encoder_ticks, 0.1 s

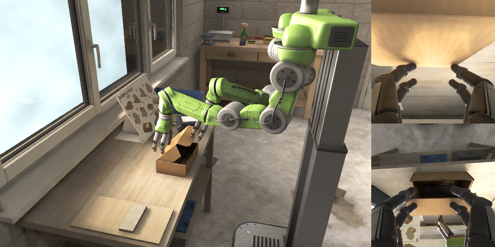R joints -34 -43 87 68 28 -118 -16, 434 -18 169, 34 -1 -94, 5 100 0, 70, tips 19 -43 147, 18 43 146, -18 44 147, -18 -43 147. L joints -17 9 58 34 35 -113 -39, 596 53 114, 14 -1 -99, 5 100 0, 69, tips 18 43 146, 18 -42 147, -18 -43 146, -18 43 146. Torso joints 718. Base. Camera 190 1238 822, 22 -88 -43, -97 -24 0
1656,1555,3038,2827,2365,707,1865,70,19,-43,147,18,43,146,-18,44,147,-18,-43,147,1860,2147,2709,2431,2449,761,1602,69,18,43,146,18,-42,147,-18,-43,146,-18,43,146,718,0,0,2048

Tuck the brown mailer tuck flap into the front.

1656,1564,2992,2836,2343,747,1848,70,19,-43,147,18,44,146,-18,43,146,-18,-43,147,1859,2135,2723,2425,2446,765,1601,72,18,43,146,18,-46,146,-18,-43,146,-18,43,146,716,0,0,2048
